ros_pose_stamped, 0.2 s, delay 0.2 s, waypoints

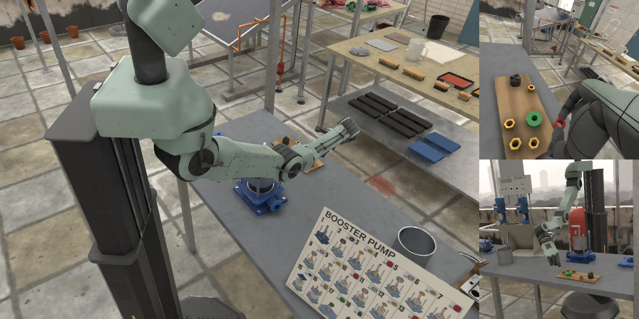R 525 598 76, -26 3 -97, 23 97 -3, 7, tips 22 37 128, 24 73 130, 8 53 79, -13 50 71. Base. Camera 238 -606 1049, -5 76 -65, 100 6 0
pose: {position: {x: 0.5249, y: 0.5985, z: 0.0762}, orientation: {x: -0.119, y: -0.984, z: 0.001, w: 0.132}}
gripper: {position: 0.0068}
thumb: {thumb_x: 0.0223, thumb_y: 0.0371, thumb_z: 0.1282}
index: {index_x: 0.0239, index_y: 0.0728, index_z: 0.1304}
middle: {middle_x: 0.0084, middle_y: 0.0532, middle_z: 0.0793}
ring: {ring_x: -0.0132, ring_y: 0.0499, ring_z: 0.0706}
base: {forward: 0.0000, left: 0.0000, turn_left: 0.000}

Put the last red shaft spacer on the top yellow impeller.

pose: {position: {x: 0.5249, y: 0.5985, z: 0.1112}, orientation: {x: -0.123, y: -0.983, z: 0.001, w: 0.133}}
gripper: {position: 0.0036}
thumb: {thumb_x: 0.0225, thumb_y: 0.0387, thumb_z: 0.1275}
index: {index_x: 0.0240, index_y: 0.0707, index_z: 0.1294}
middle: {middle_x: 0.0084, middle_y: 0.0532, middle_z: 0.0786}
ring: {ring_x: -0.0132, ring_y: 0.0498, ring_z: 0.0705}
base: {forward: 0.0007, left: 0.0000, turn_left: 0.000}
